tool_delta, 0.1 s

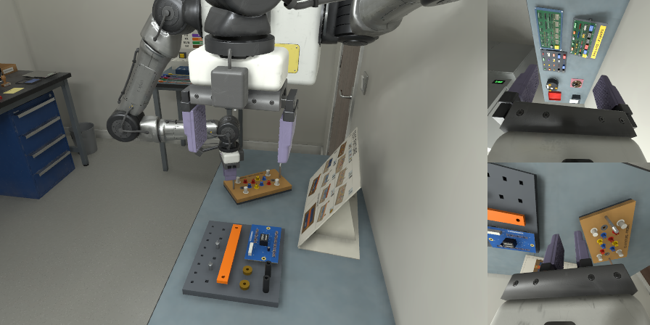R -48 618 995, 0 100 0, -23 0 97, 21. L -4 173 351, 0 100 0, 97 0 -24, 94. Base. Camera 779, 0 50 87, 100 0 0

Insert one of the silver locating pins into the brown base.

R522447500500500500500 L500500500
